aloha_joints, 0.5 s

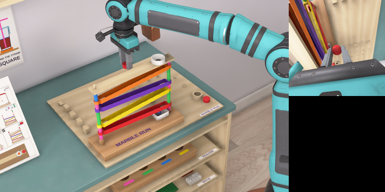R joints -24 1 88 0 91 118, 620 245 259, 0 -1 -100, 100 -7 0, 28. Camera -530 1051 1209, 63 -48 -62, -63 -77 -4
[-0.416, 0.024, 1.534, -0.007, 1.580, 2.054, 0.25]

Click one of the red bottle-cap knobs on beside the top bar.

[-0.622, 0.064, 1.371, 0.003, 1.699, 2.239, 0.17]
